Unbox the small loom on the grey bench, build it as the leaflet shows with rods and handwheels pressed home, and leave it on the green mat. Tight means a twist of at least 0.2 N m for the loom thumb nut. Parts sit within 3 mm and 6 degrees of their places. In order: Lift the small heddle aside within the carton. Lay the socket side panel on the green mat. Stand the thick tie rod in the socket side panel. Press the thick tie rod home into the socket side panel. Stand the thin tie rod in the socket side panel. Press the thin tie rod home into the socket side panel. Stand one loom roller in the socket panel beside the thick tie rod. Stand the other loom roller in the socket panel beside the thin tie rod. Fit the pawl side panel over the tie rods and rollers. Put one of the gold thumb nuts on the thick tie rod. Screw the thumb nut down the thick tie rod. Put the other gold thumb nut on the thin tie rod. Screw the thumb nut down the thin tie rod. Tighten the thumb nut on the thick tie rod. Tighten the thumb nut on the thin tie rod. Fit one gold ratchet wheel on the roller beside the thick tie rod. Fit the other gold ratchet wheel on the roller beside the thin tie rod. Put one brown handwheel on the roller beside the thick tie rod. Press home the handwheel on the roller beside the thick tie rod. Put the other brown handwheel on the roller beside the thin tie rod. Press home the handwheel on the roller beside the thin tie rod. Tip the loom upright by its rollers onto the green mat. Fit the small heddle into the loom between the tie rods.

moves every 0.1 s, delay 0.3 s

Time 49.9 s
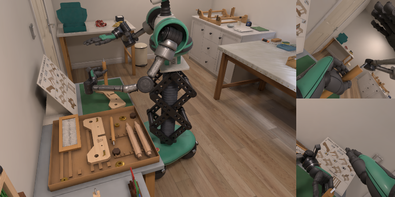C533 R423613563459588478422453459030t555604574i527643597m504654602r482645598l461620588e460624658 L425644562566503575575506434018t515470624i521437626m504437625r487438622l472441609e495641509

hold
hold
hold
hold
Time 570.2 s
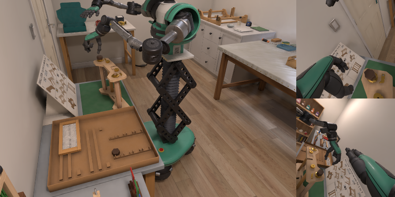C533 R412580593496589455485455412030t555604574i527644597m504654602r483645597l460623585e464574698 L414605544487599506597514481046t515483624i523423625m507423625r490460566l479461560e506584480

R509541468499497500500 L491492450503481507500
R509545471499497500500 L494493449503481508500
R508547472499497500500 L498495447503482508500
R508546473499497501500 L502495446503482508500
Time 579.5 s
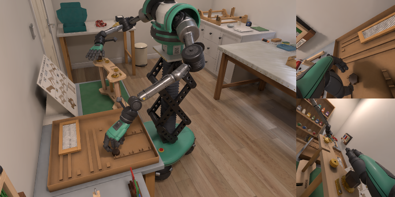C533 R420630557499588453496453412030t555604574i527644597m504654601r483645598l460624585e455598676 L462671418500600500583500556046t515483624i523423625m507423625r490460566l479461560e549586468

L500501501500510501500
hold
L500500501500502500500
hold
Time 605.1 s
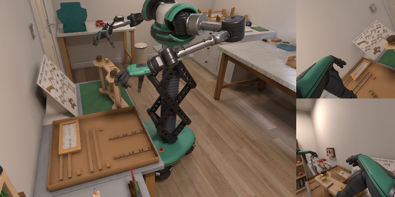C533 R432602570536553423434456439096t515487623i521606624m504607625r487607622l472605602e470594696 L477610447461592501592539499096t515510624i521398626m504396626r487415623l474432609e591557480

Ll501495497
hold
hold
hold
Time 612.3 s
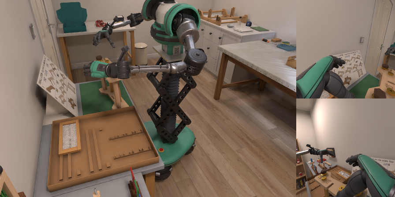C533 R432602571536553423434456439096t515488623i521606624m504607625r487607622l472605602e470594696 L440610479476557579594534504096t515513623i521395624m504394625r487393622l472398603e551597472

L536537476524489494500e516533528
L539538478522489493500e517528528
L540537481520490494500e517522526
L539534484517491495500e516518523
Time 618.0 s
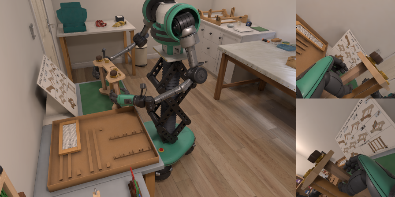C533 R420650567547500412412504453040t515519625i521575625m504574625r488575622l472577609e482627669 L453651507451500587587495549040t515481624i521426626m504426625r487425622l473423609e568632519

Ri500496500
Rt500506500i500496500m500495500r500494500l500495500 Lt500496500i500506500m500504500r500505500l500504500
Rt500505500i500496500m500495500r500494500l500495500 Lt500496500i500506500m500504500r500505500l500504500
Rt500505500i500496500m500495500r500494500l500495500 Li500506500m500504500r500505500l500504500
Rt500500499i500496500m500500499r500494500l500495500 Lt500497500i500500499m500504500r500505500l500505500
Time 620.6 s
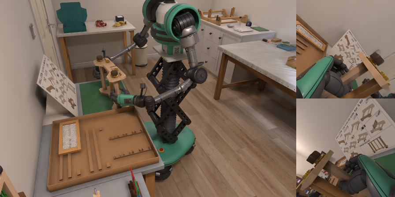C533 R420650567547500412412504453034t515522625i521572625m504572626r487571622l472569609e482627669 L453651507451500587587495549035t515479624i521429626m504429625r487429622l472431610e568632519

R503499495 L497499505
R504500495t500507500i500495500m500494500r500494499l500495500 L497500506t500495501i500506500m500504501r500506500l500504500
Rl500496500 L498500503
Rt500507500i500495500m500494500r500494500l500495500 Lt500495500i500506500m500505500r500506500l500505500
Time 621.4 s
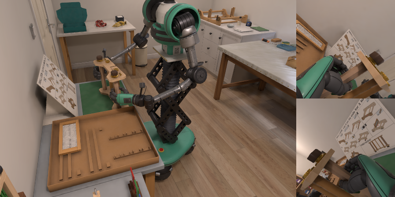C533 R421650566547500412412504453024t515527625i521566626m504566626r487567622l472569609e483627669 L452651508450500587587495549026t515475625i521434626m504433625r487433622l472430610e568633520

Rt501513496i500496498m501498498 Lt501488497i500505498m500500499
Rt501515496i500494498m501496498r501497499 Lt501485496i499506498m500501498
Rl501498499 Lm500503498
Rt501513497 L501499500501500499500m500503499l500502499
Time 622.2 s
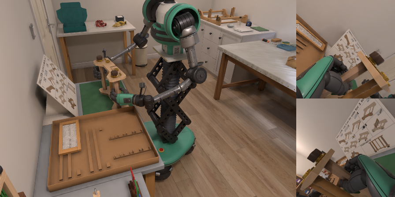C533 R421650566547500412412504453021t515529625i521564625m504564625r488566622l472563609e483627669 L452651509451500587587494549023t515473625i521437626m504435625r488434622l472437610e568633520

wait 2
Rt502521493i500490497m500494498r500496499 Lt502479493i499510497m500504498r500503499
Rt504532487i499484495m500491497r500495498l501498499 Lt504467487i499516494m501508497r500505498
Rt504535485i499483494m500490497l501497499 Lt504465486i499518494m501509497
Ri499482494r500495498
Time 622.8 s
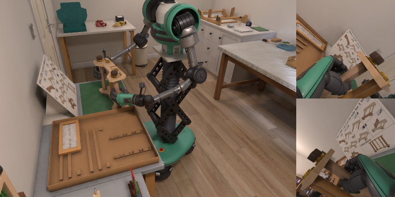C533 R421650566547500412412504453020t515529625i521564625m504565625r488566622l472564609e483627669 L452651509451500587587494549022t515473624i521437625m504436625r488434622l472438609e568633520

Rm501490496l501498500
Lt504465485i500518493
R500500501
R501500502 L503500500
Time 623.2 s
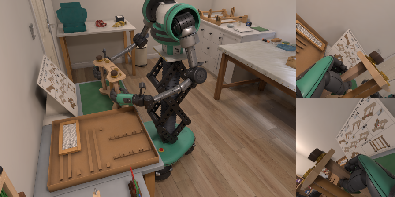C533 R421650566547500412412503453018t515530624i520564625m504564626r487566621l472564609e483627669 L452651509451500587587495549020t515472624i521437625m505436625r487434621l472438609e568633520

R503500502 L504499501
R504500503 L505499501
R505500504500500499500 L505499501
R505500503 L505500501
R504500503 L505500501
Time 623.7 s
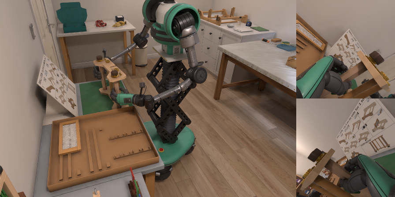C533 R421650566547500412412503453018t515531624i521564625m504564626r487566621l472564609e483628669 L453651509451500587587494549020t515472624i522438625m505436625r487434621l472437609e569633521

hold
hold
hold
R501497501500500500500 L502497499500500500500
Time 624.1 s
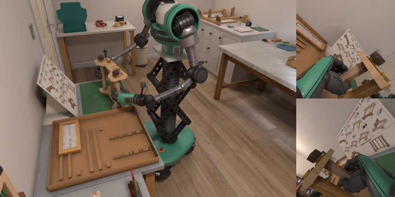C533 R423650567547500412412503453018t514530624i521563625m505564626r487566621l473565609e484628670 L454651510451500587587495549020t515472624i522438625m505436625r487434621l473436609e570633521

R501494501499500501500 L502493499500500501500
R500490501 L502490499
R499488501 L501487500
R498487502501501497500e494492511 L499486500502500498500
R497488504503501494500e492489514 L497487501503500495500l501503499
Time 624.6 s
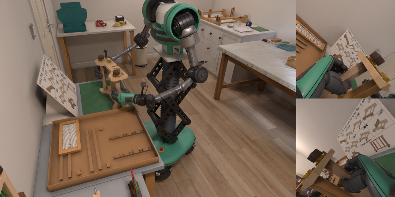C533 R423649567547500412412501453018t515531624i520564625m504564626r487566621l472564609e485628670 L454650510451500587587496549019t515471624i522438625m505437625r487434621l472437609e570632521

R495490505504501491500e490487515 L495489502505501492500
R494492506505501489500 L494490503506501490500
R494495506506501487500 L493492503506501488500
R493497506506501487500 L492494503507501487500
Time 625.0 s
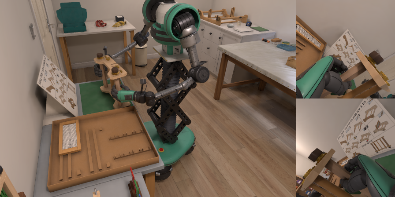C533 R422645567547500412412507454018t515531624i520564625m504564626r487566621l473564609e482624675 L453646510451500587587491549019t515471624i522438625m505437625r487435621l472438609e572631518

R493498507507501486500t505533485i500482493m500490496r501496499l500497499 L491496503507501486500
R492499507507501485500 L491497504507500485500
R492499507507501485500 L491498504507500485500
R493500507507501486500 L491499503507501486500
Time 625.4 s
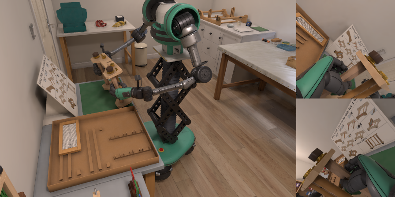C533 R420644569545499411414526456018t515531624i520564625m504564626r487566621l473564609e477618680 L450644512452501588584472546019t515471624i522438625m505437625r487435621l472438609e573627509

R493500507507501486500 L491499503508501486500t505467486m500508496l502502500
R493502507507501485500 L491500504507501485500e489487474
R492503508508502485500 L491501504506499485500e489486475
R493503507509504487500 L492502503505498485500
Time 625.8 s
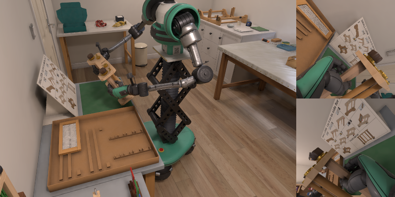C533 R417645571544498410421546460018t516532624i521564625m504564626r487565621l472563609e471611683 L446644513454502589577451541019t515471624i522437625m505437625r487435621l472438609e570623499

R494502507510505489500t503532486i499480492 L493502503503496486500
R495503507510506490500 L493503503501496486500
R495504507511507490500 L494504503501495486500
R494505507511507490500 L493504503501495486500t503468486i498520492
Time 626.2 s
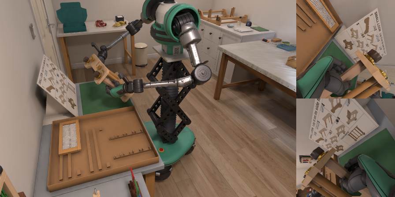C533 R414646573540500408430565469018t517532624i521565626m504564626r487565621l472563609e466605685 L442646515453504588564433537019t516470624i522437625m504437625r487435621l473438609e566618491

R494505507511506491500 L493505503500496486500
R494506506511505491500t502531486i500479492l501498500e487480499 L493505502500496486500
R494507507512505490500 L493507502500496485500
R493508507513506490500 L493508502500496484500
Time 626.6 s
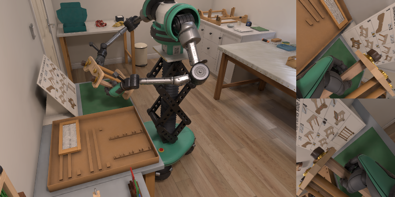C533 R412649575533508406439578485018t517532624i520565625m504564626r488565621l472563609e462597686 L439649517449512585548422540019t517470624i522436625m504436625r487435621l473438609e561615487

R493509508513505490500 L492509502499497484500
R493509507513505491500 L493510502499497485500
R493510508513505491500 L493510502499497485500
R493510507513504491500t501531487 L493511501499497485500
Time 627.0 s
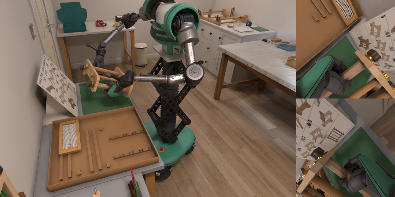C533 R410653577528519406450586502018t517532624i521565625m504564626r488565621l473563609e457591684 L436653518449523583529413541018t516470624i522436625m504436625r487435621l473438609e553616486

R493512508513504491500 L492513501499498485500t502469486l500502500
R492514508513504491500 L492515501499499484500
R492516508513503491500 L493517502499499484500
R492517507513502491500 L493518501498499485500
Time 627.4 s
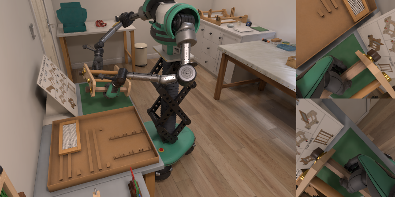C533 R408658579527531409462590520018t517532624i521565625m504564626r488565621l473563609e453590680 L433658520453533582509410542019t517470624i522436625m504436625r487436621l473438609e543617487

R494518507512502491500 L494520500498499486500
R494518507511502492500 L494519500498499488500
R495516506509502494500 L496517500499499490500
R496513506508501496500 L497513499499500492500t501469487l499503499
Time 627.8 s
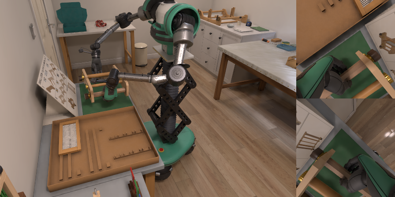C533 R405666581529543415475590536018t516532624i521565625m504564625r488565621l473563609e449591672 L430667522461544581490410543019t516470624i522436626m504436625r487436621l473438609e531619491

R497508505t500531486m500489495 L499507498
R498504504502501500500 L500503497
L502500497499499500500
hold
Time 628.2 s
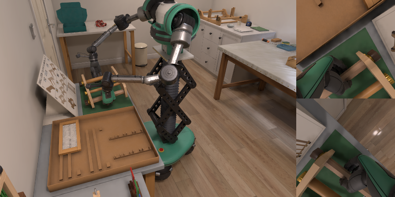C533 R404673582532549419483587547018t516532624i521565625m504564625r488565621l473563609e447592665 L428674523467549581478413544019t516470624i522436625m504437624r487436621l473439609e524619494

hold
hold
R500499502500500501500 L502499499499500501500
R502499501499500503500 L502499501499500503500
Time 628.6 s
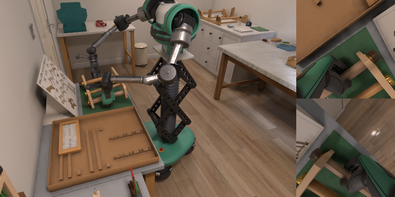C533 R404674583532550419483587547018t516531624i521564625m503563625r488565621l473563609e447593665 L428675523467549581478413544019t516470624i522437625m504437624r487436621l472438609e524619494

R503499501498501504500 L502499501499500504500
R502498500498501504500 L501498501499500505500
R501499500498500504500 L501498501498500504500
R501499500498500504500 L501499501498500503500
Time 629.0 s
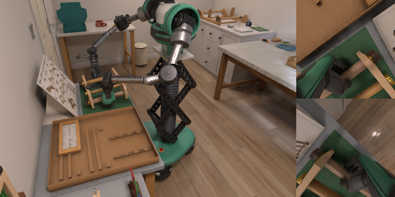C533 R404674583530550419480587546018t516531624i521565625m503564625r488565621l473563609e448593667 L429675523466549580481413545018t516470624i522437625m504437624r487436621l472438609e526620494

L501499501499499502500
R500499500500501501500
hold
L500498500500500500500
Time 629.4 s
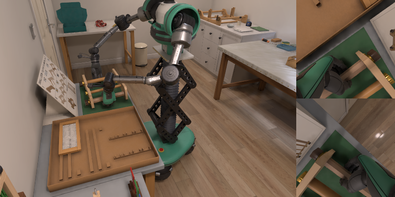C533 R404675583528549418476587544018t516532624i521565625m503564625r488565621l473563609e449593669 L429676524464549579485413547018t516470624i522436625m504437624r487436621l472438609e528620493

R501498500
hold
Rt500531487m501490496l499497500 Lt500469487i499521492m500508497r501502500l501503500
hold
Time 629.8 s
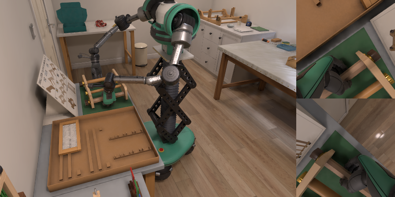C533 R404675582528549418476587544018t516532624i521565625m503564625r488565621l473563609e449593669 L429676524464549579485413547018t516470624i522436625m504437624r487436621l472439609e528620493

R501498500
hold
R501498500l500495499 Lr500504499l500504499
hold
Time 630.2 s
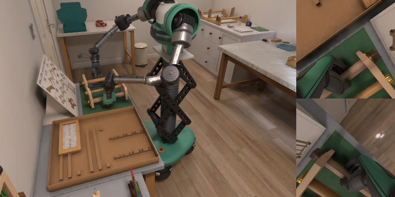C533 R404675583528549418476587544018t515531624i521565625m504564625r488565621l472563609e449593669 L429676524464549579485413547018t516470624i523437625m504437625r488436621l473438609e528620493

hold
R501498500
hold
Re498497499 L501499500
R501500500500501501500 L501500500500500501500
R501501500 L501502500
R501502500500501501500 L501502500499499501500
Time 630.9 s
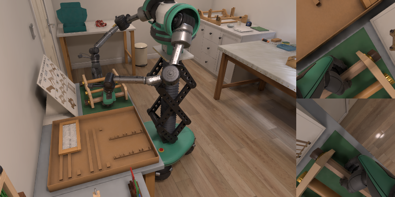C533 R404675583528549418476587544018t515531624i521565625m504563625r488565621l472563609e449592669 L429675524464549579485413547018t516470624i523437625m504437625r488436621l473438609e528620493

R500501500 L501502501499499501500
R500501500 L501501501
R501501500 L501502501
R501501500 L501502500
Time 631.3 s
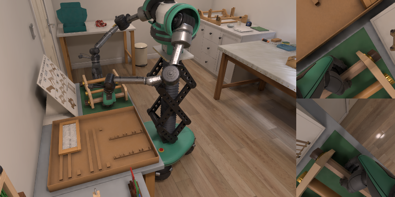C533 R404676582527550417475586544018t515531624i521564625m504563625r488565621l472563609e449592669 L429677524463549579486413547018t516470624i523437625m504437625r488436621l473438609e529620494

R501502500 L501502500
R500503500500500500500 L500502500
R500499500 L500500500500500500500
hold
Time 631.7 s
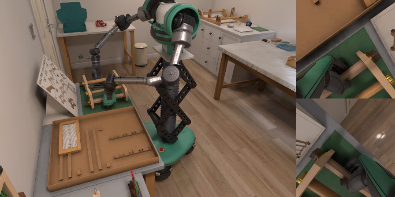C533 R404676582527549417475586544017t515531624i521564625m504563625r488564621l472563609e449593668 L429677524463549579487413547018t516470624i523437625m504437624r488437621l473439609e529621494

R500498500
Rt500532487r500498500l501496499
hold
R500499500500501500500
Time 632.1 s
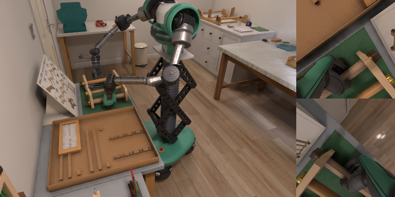C533 R404676582527549417475586544017t515531624i521564625m504563625r488564621l472562609e449593668 L429677524463549579487413547018t516470624i523437625m504437624r488437621l473439609e528621494

R500500500t499526490i499484494m501493497l501497499 Lt500474490i498516494m500505498l500502499
Rt499510497i500494498m500497499r500499500l500499500 Lt500490497i499506498m500502499r500501500l500501500
R501500499500500500500t500499500i500501500m500501500r500501500l500501500 Lt500501500i500499500m500499500r500499500l500499500
Rt500499500r500502500l500501500 L500500500500499500500t500501500m500499500l500499500
Rt500499500i500501500m500502500r500502500l500502500 Lt500501500i500498500m500498500r500498500l500498500
Rt500498500i500502500m500502500r500503500l500502500 Lt500501500i500498500m500498500r500497500l500497500
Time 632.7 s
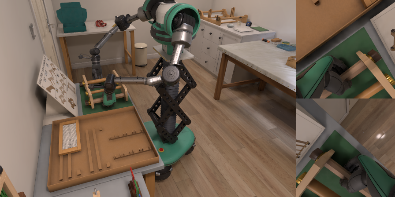C533 R404676583527549417475586544019t515530624i521565625m504563625r487564622l473563609e449593668 L429677524463549579487413547020t516471624i522437625m504437624r488437621l473438609e528621494

Rt500494500i500505500m500505500r500505500l500505500 Lt500504500i500495500m500495500r500494500l500494500
R500500501t500491500i500510500m500508500r500508500l500512500 Lt500508500i500492500m500492501r500492500l500489500
Rt500493500i500507500m500506500r500505500l500510500 Lt500506500i499493500l499490500
Rt500497500i500502500m500504500r500503500 Lm500493501
